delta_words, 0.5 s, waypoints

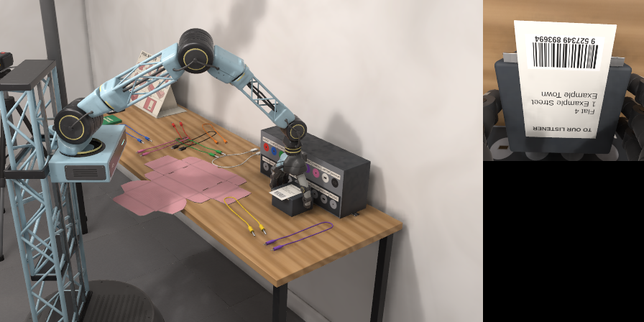R 196 1055 1975, 3 100 3, -58 -1 81, 137, tips 0 -82 176, 30 78 179, 0 78 179, -30 79 179. Base. Camera 1112, 0 42 91, 100 0 0

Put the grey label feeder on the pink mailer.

R down 12 tipaway 0 close 13t500505500i500492500m500492500r500492500 B500500500
